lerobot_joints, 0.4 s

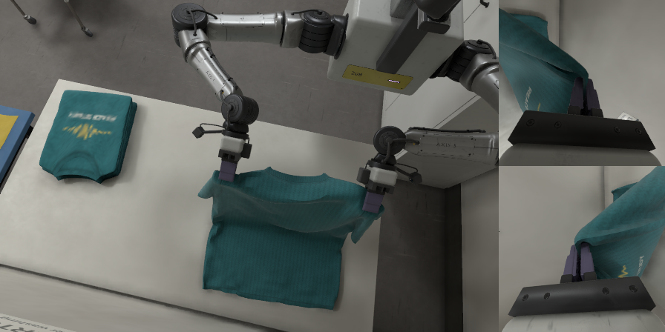R joints 109 78 -101 123 49 -55 -31, 545 -389 361, 87 0 -49, -49 0 -87, 3. L joints 117 15 -109 114 49 -82 18, 545 -10 360, 88 0 -48, 48 0 88, 3. Torso joints 305. Base. Camera 783 -305 1138, -34 -4 -94, -21 98 3
{"right_j1.pos": 109.4, "right_j2.pos": 78.2, "right_j3.pos": -100.7, "right_j4.pos": 123.1, "right_j5.pos": 48.7, "right_j6.pos": -55.0, "right_j7.pos": -30.6, "right_grip.pos": 4, "left_j1.pos": 117.3, "left_j2.pos": 14.5, "left_j3.pos": -108.5, "left_j4.pos": 114.2, "left_j5.pos": 48.8, "left_j6.pos": -82.0, "left_j7.pos": 18.2, "left_grip.pos": 3, "t1.pos": 305.1, "forward.pos": 0.0, "left.pos": 0.0, "turn_left.pos": 0.0}

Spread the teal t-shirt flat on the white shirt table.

{"right_j1.pos": 108.7, "right_j2.pos": 79.7, "right_j3.pos": -101.1, "right_j4.pos": 125.1, "right_j5.pos": 48.3, "right_j6.pos": -55.0, "right_j7.pos": -30.2, "right_grip.pos": 0, "left_j1.pos": 117.3, "left_j2.pos": 14.0, "left_j3.pos": -109.3, "left_j4.pos": 116.0, "left_j5.pos": 49.2, "left_j6.pos": -82.7, "left_j7.pos": 20.2, "left_grip.pos": 0, "t1.pos": 305.4, "forward.pos": 0.1, "left.pos": 0.0, "turn_left.pos": 0.0}
